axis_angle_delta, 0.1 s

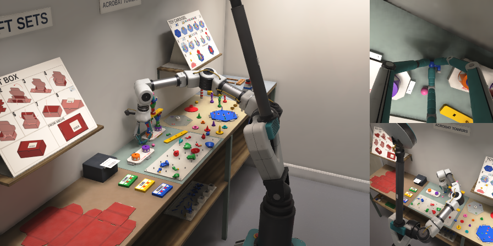R 756 -69 12, 15 -9 -98, -18 -98 6, 9, tips 0 -10 199, 10 7 200, -9 6 199. Camera -228 1682 1002, 35 -84 -40, -92 -39 0

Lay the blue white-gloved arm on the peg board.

position: -1.7 0.7 2.7; rotation: 0.10 -0.16 -0.98 2.5; gripper: 0.0; thumb: 0.0 0.5 -0.2; index: -0.7 -0.5 -0.3; middle: 0.5 -0.3 -0.2
